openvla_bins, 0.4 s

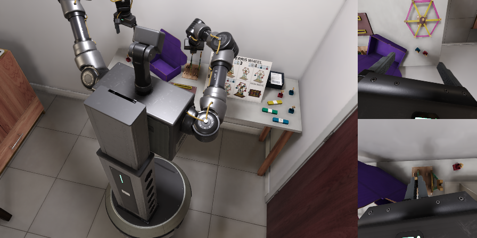R 83 -407 1575, -3 15 99, 100 5 2, 6. L -290 -474 1463, -4 60 80, -88 -40 25, 110. Base. Camera 1174, 5 -60 -80

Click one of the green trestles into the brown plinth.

130 112 103 128 127 127 0 128 128 128 128 128 128 255 128 128 128
